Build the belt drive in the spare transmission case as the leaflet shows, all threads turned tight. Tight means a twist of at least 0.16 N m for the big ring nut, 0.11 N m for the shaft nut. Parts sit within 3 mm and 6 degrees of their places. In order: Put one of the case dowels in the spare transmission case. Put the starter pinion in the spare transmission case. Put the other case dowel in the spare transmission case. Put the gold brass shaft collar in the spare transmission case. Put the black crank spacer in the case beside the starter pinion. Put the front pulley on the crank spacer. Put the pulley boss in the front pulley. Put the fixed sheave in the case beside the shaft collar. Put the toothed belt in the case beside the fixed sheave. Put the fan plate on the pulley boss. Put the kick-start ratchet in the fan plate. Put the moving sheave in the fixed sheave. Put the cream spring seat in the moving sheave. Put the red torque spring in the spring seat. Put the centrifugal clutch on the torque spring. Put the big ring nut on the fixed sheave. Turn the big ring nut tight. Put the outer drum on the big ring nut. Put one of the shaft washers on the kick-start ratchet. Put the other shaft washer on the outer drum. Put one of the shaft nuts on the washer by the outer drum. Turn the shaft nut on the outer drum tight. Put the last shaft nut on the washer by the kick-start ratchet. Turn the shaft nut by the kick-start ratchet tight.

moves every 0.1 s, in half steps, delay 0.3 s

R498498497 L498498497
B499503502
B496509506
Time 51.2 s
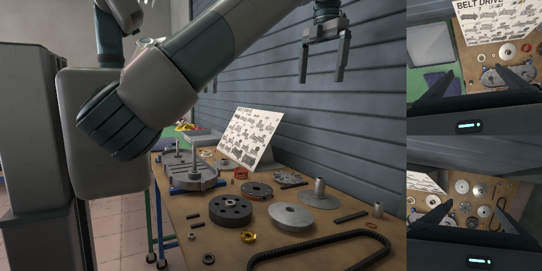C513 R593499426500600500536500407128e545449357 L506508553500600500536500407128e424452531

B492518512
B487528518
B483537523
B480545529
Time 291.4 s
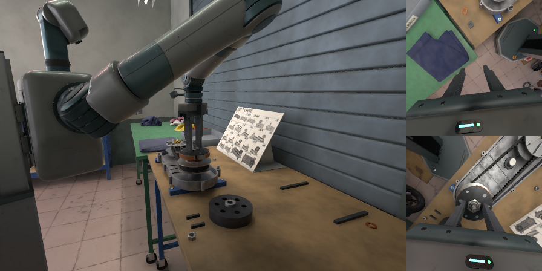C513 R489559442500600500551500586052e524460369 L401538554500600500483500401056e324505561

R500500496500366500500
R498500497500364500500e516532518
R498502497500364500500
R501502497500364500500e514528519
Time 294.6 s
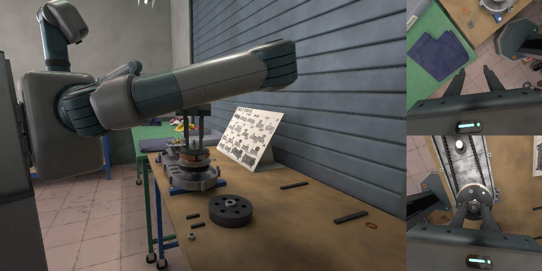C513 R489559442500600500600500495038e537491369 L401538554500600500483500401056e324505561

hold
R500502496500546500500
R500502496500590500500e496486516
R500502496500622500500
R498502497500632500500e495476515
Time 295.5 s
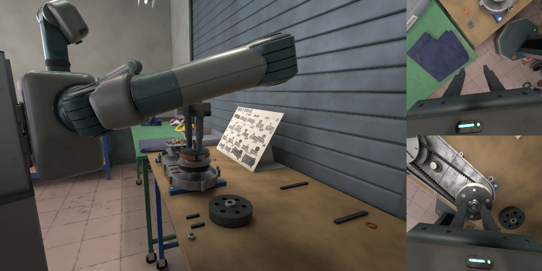C513 R489559442500600500573500431038e536488369 L401538554500600500484500401056e324505561

R499502498500636500500e493476516
R499502498500636500500
R499502498500636500500
R499502498500636500500e493474516
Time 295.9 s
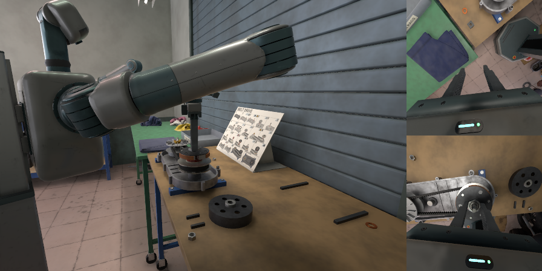C513 R489559442500600500511500401038e535484368 L401538554500600500483500401056e324505561

R499502498500636500500
R499502498500636500500e490470518
R499502498500636500500
R499502498502634499500
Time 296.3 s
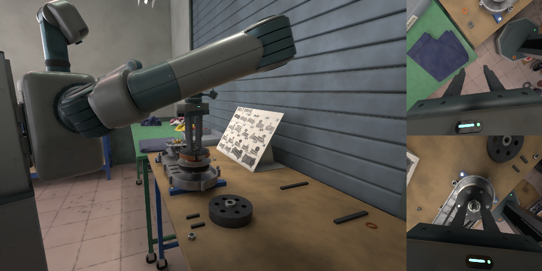C513 R489559441500600500428500430038e534480368 L401538554500600500483500401056e324505561

R499502498502634499500e488472519
R499502498502636499500
R499502498500636500500e486468520
R500502500500636500500
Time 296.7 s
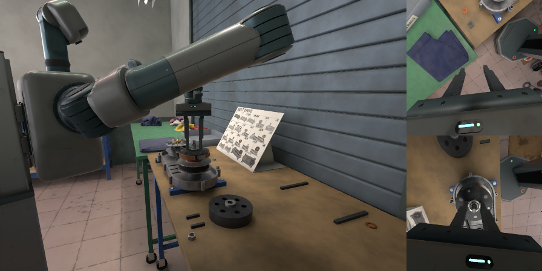C513 R489559441500600500400500503038e532476368 L401538554500600500483500401056e324505561

R500502500500636500500e486468523
R500502500502636499500
R501502497502636499500e483466522
R501502497502636499500
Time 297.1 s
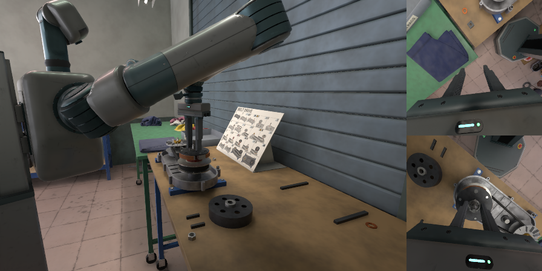C513 R489559442500600500433500574038e530470368 L401538554500600500483500401056e324505561

R501502497500636500500e480464524
R501502497500628500500
R501502497500590500500
R501502497500548500514
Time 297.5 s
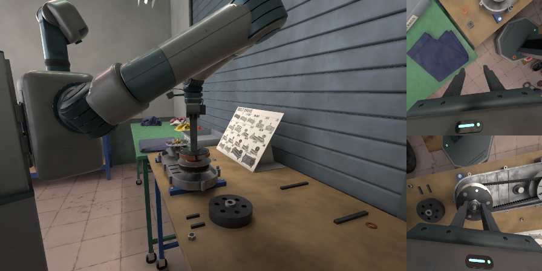C513 R489559442500600500508500600038e527465368 L401538554500600500483500401056e324505561

hold
hold
hold
hold
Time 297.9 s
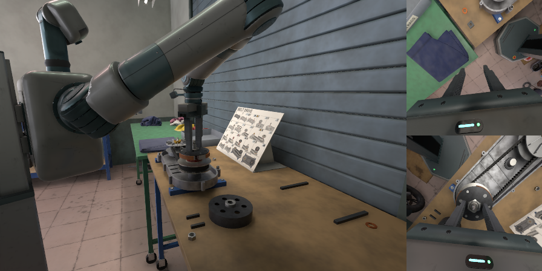C513 R489560442500600500554500584052e525461369 L401538554500600500484500401056e324505561

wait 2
R501502497500454500500
R501502497500410500500e513522518
R501502497500378500500
R501500497502368499500
R500502496500366500500e518532517
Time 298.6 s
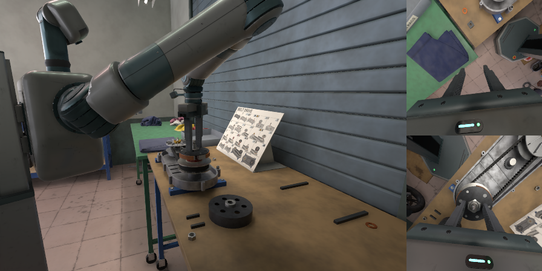C513 R489560442500600500550500587052e525461369 L401538554500600500483500401056e324505561

R500502496500366500500
R498502497500364500500
R499502498500364500500e516530518
R501502497500364500500
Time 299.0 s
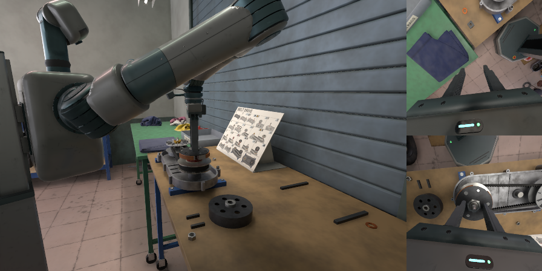C513 R489560442500600500477500597052e528467368 L401538554500600500483500401056e324505561

R501500497500366500500e513526518
R501500497501366502500
R500500496501364502500e510526517
R500502496500364500500
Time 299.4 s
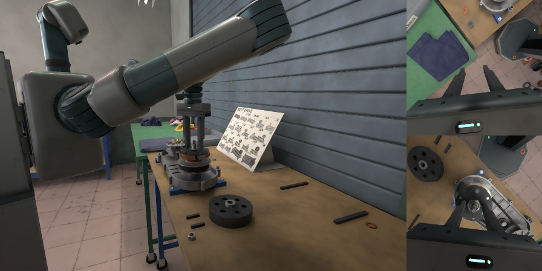C513 R489560442500600500414500551052e531472368 L401538554500600500483500401056e324505561

R500502496500364500500
R499502498500366500500e511526519
R501502497500366500500
R501502497500364500500e508522521
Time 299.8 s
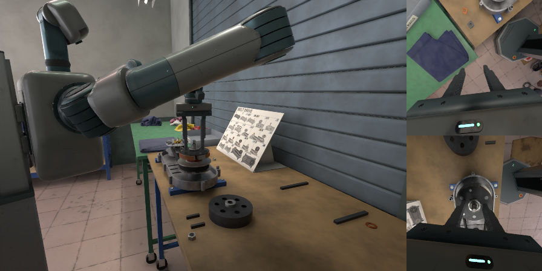C513 R489560442500600500404500473052e533477368 L401538554500600500483500401056e324505561

R501502497500364500500
R500502496500364500500e507522519
R499500498500366500500
R500500496500364500500
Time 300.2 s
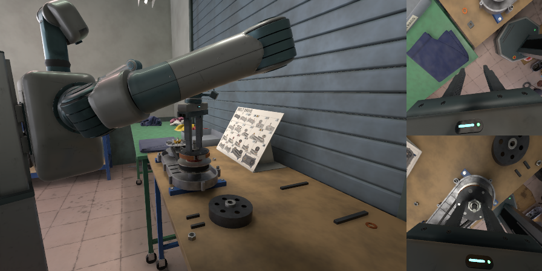C513 R489560442500600500452500412052e534481368 L401538554500600500483500401056e324505561

R501500497500364500500e508524521
R501502497500364500500
R501502497500366500500e505518523
R498502497500366500500
